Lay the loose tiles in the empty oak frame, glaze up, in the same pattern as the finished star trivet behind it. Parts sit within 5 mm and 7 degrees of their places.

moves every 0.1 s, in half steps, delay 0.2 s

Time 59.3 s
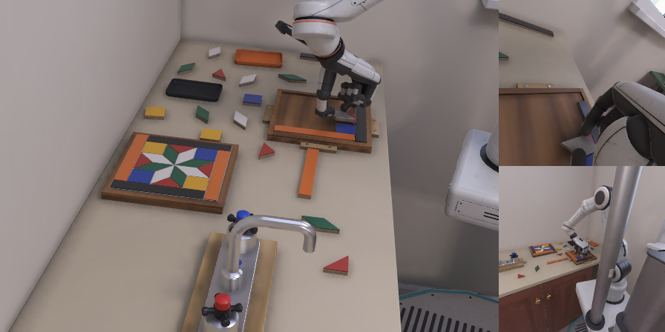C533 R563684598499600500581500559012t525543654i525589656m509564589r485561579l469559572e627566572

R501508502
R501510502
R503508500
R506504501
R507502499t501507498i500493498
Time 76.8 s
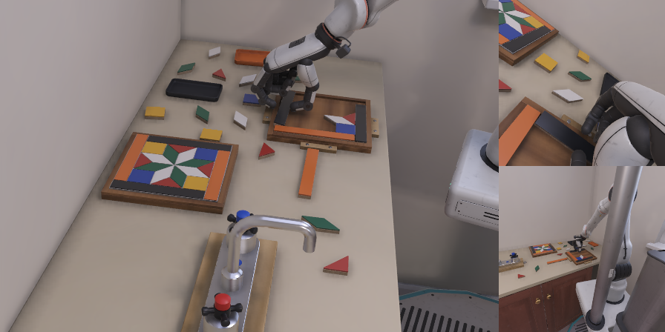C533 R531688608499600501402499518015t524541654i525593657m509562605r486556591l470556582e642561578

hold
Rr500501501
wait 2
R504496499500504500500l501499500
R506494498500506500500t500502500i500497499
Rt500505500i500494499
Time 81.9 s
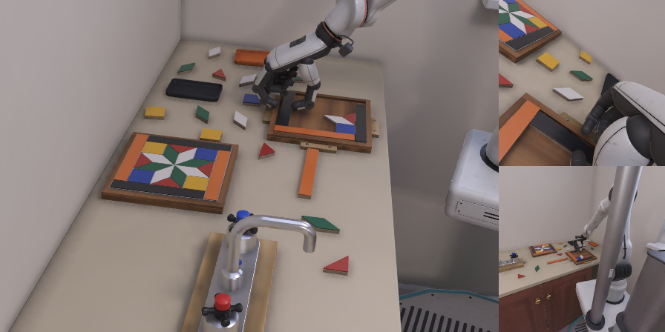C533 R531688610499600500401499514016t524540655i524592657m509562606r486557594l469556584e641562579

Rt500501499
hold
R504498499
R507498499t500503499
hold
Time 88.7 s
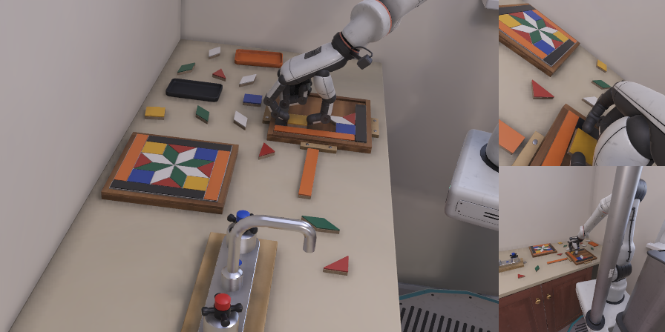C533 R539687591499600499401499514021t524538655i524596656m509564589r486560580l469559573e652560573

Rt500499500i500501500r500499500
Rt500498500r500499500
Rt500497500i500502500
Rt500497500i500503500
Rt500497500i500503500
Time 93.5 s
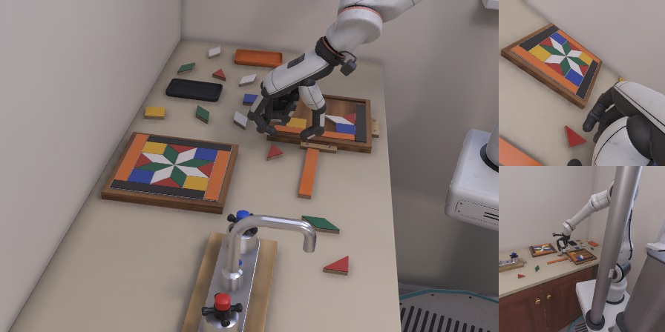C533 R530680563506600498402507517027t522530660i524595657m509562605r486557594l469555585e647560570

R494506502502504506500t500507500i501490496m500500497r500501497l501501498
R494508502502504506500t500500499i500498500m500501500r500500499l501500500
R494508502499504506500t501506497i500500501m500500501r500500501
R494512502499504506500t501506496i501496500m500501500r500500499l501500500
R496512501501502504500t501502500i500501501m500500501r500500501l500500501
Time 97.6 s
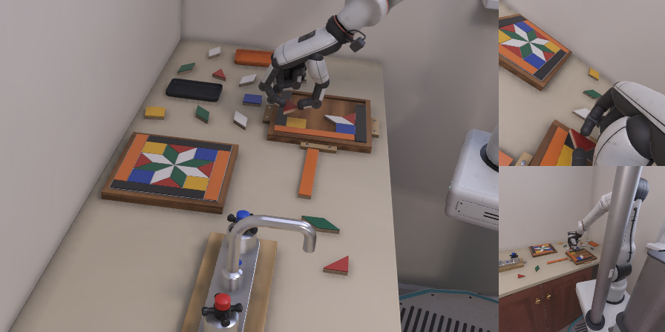C533 R536677595499600499401499516011t524544654i525589656m509563589r486560580l469559573e654559573

R510530531
R506522513
R504510505
hold
hold
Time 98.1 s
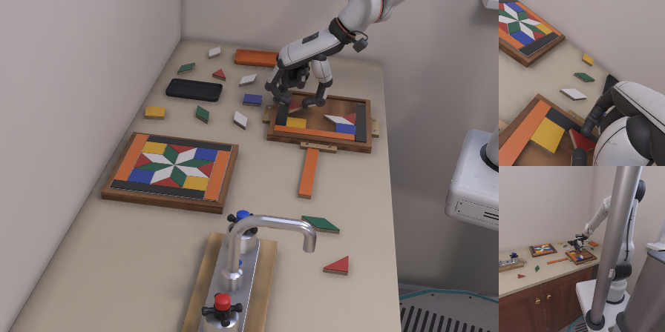C533 R539684605500600499401500515011t524544654i525589656m509563589r486560580l469559573e650560575

R504502499498500501500
R504506499494498502500
R503510500
R501510502
R500508500
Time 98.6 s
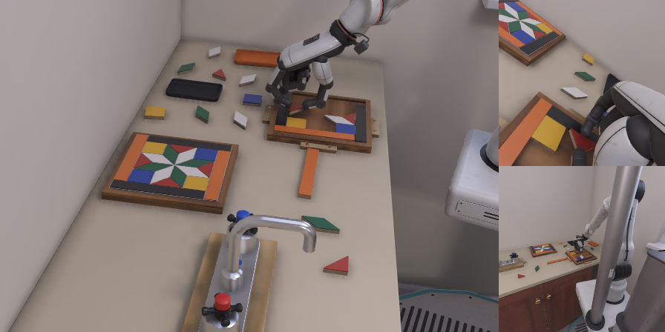C533 R539685605499600497401499514011t524544654i525589656m509563589r486560580l469559573e649560576

R498502501498502501500t501504499i501496498r500501500
R498500501t500501500i500498500
R500498500500500500500t500499500i500501500r500499500
R500498500t500498500i500502500r500499500
Rt500497500i500503500
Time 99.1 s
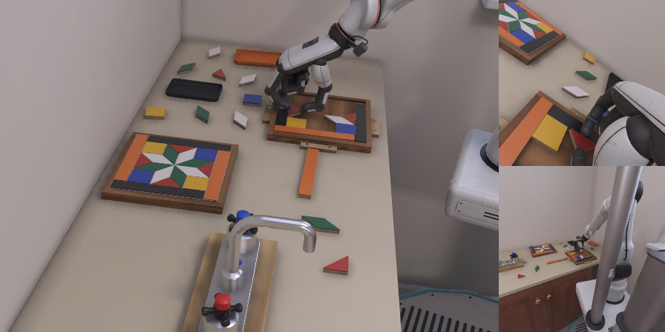C533 R539687605498600497401499514011t524544655i525589657m509563589r486560580l469559573e648560577

Rm500499505r500499503l501498503
Ri499502500m500499508r500498509l500499505
Rm500499508l501496506
Rm500500509r500499504l501498507
Rm500500508r500500503l500500504
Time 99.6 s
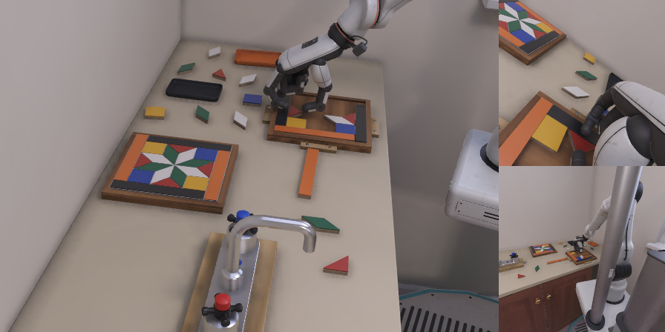C533 R538687605499600497401499514015t524541655i525592657m509562595r486558586l469557576e648560577

Rm500500506r500500503l500501504
Rl500500503
Rm500500502r500500503
R503498500r500500503
R503490500l501500501
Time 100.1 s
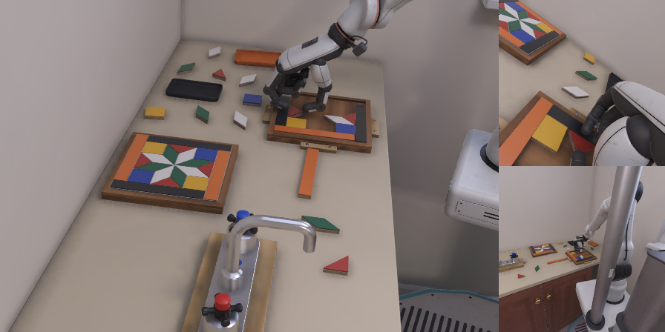C533 R538687605499600497401499514015t524541655i524593657m509562604r486557592l469556584e648560577

R500480503
R489468515500498500500
R476462528500494500500
R456466550500490500500
R439474567502486499500
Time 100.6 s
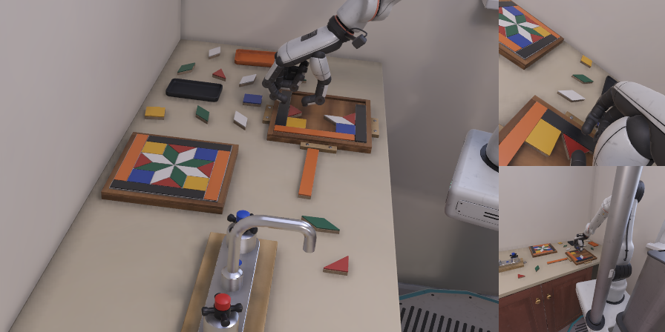C533 R536681608498600497401499512015t524541655i524593657m509562605r486557594l470556585e649560577

R429484577502484499500
R430490579501484502500
R432494578501484502500
R429496577501484502500
R431500576503486503500
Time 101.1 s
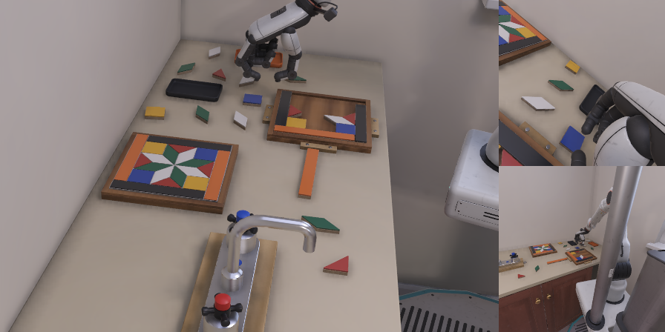C533 R518677628501600498400501497015t524541655i524593657m509562605r486557594l470556585e630567589

R431504576503486503500
R432510575503486503500
R434518574501486504500
R442528564501488504500
R456536550503490503500
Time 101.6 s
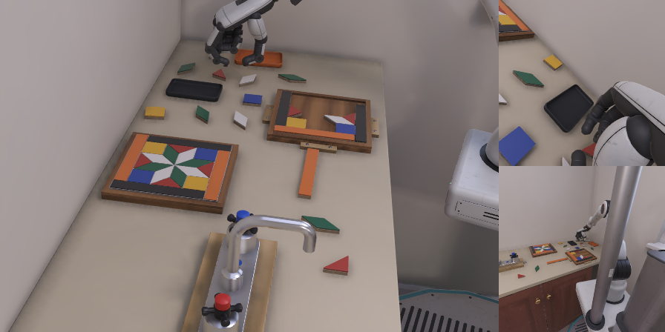C533 R499679649501600499401501483015t524541655i524593657m509562605r486557594l470556585e611583605

R473536530503494503500
R486532514
R495518504
hold
hold
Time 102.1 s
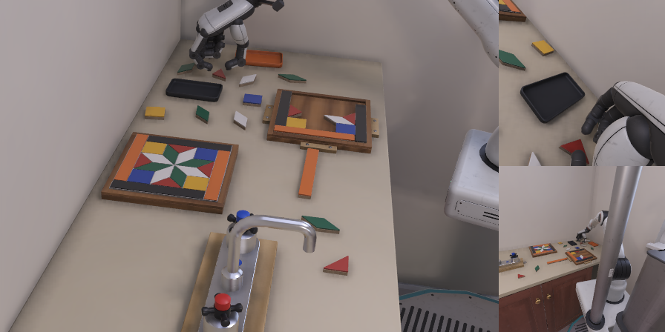C533 R492688657500600500402500478015t524541655i524593657m509562605r486557594l470556585e604595612

hold
hold
R502508499
R502518499t500503500i500497500
R502516499t500505500i501495500
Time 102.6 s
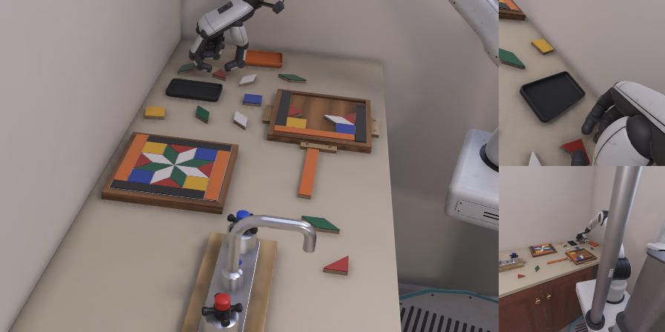C533 R492688657500600500402500478015t524541655i524593657m509562605r486557594l470556585e604595612

Ri501495500
Ri501495500
Rt500498499i500499499
Rt500500498i500497498m500500498r499500498l500500499
Rt500504498i500495497m500499495r499500496l500500496
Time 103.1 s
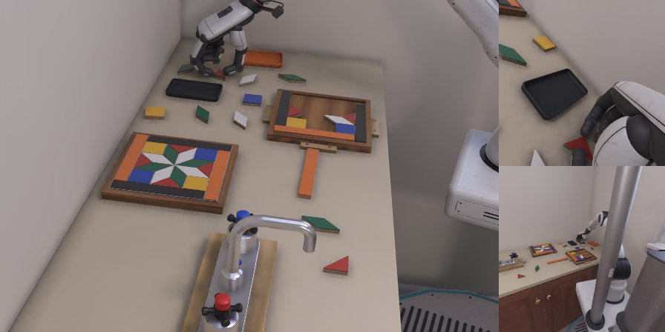C533 R492691657500600500402500478011t524543655i525588657m509562605r486557594l470556585e603595612

Ri501495498r500500496l501500496
R502496499m500500495r500500496l501501496
R502490499t501503499i501497499m500500495r500500496l501501496
R503480497r500500496
R511464491500506500500m500500496r500501496l500501497
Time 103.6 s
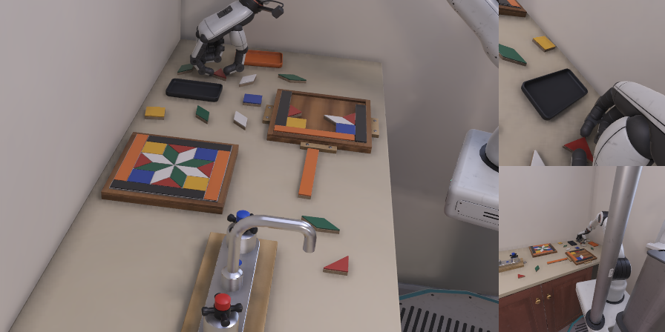C533 R492690657500600500402500478010t524543655i525588656m509561598r486557587l470557579e604595612

R519454482500514500500m500501497
R530456467500526500500i500497499r499502498
R539466457500534500500t500504499m500501499l500500499
R543474451500536500500i500496499m500501498r500502498l500501498
R543482451502538499500t500505498m500501497r500501497l500501497
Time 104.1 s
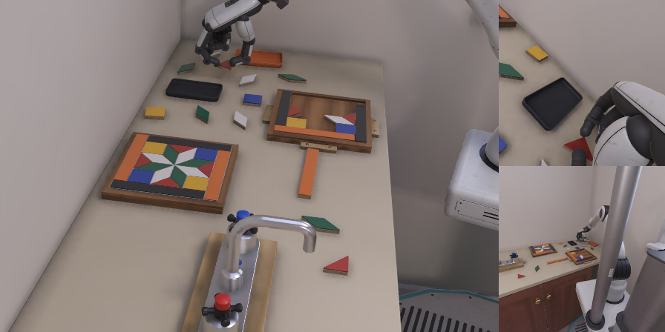C533 R498681651499600500400499496011t525543655i525588656m509562594r486558584l469558576e612582604

R541488453502538499500t501506498i501495498m500501497r500501497
R541490453502536499500i501494498m500501497r500501497l500501498
R539492457500532497500
R536494459500530497500t500507497r499502498
R535496463500530497500
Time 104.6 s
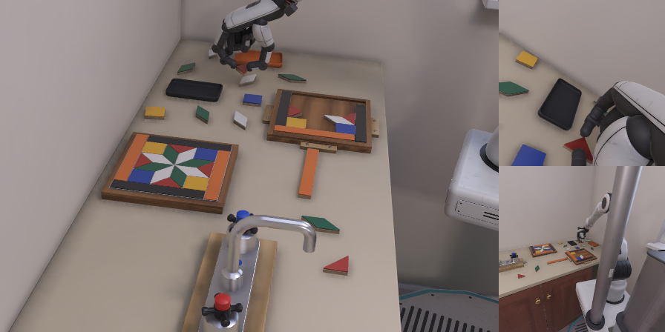C533 R508677638498600500405498530012t525543655i525588657m509564590r486560580l469559573e625569590

R532496463500530497500
R532496463500530497500
R535496463500530497500
R536496462502530499500
R538496461502532499500
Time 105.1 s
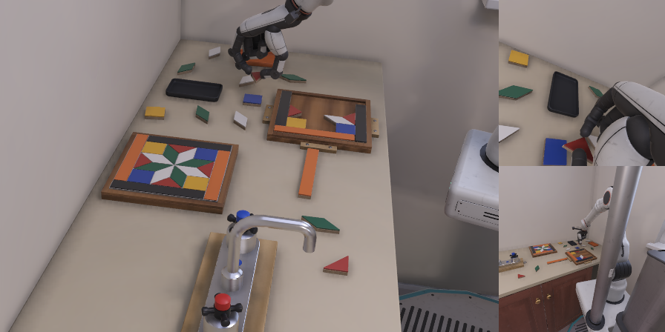C533 R517677628499600499417499556011t524543655i525588657m509564589r485561579l468560573e633564582

R539498457500534497500
R541500455500538497500
R542500454500538497500
R544500456500538497500
R544500456500538497500
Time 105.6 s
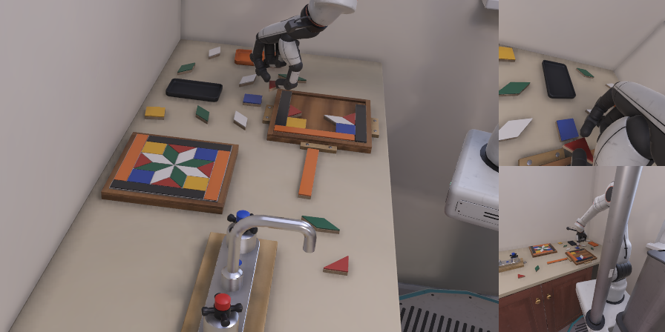C533 R527677616498600499440499580011t524543655i525588657m509564589r485561579l468560573e641562575

R541502455500538497500
R541504455500538497500
R542504454500538497500
R542504454499538496500
R542508454499538496500
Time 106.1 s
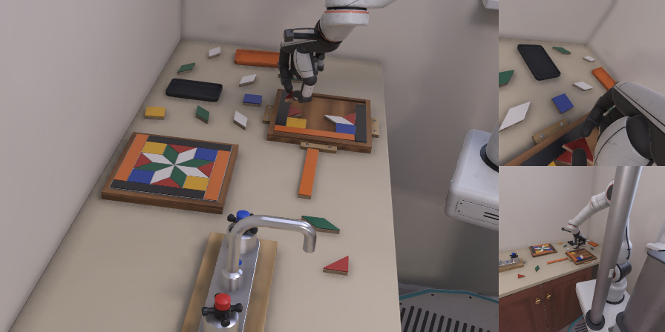C533 R538677604497600500471499596011t524543655i525588657m509564589r485561579l468560573e643561571

R542510454499538496500
R542514457499536496500
R538516461499534498500
R530518470499526498500
R520522481497518497500
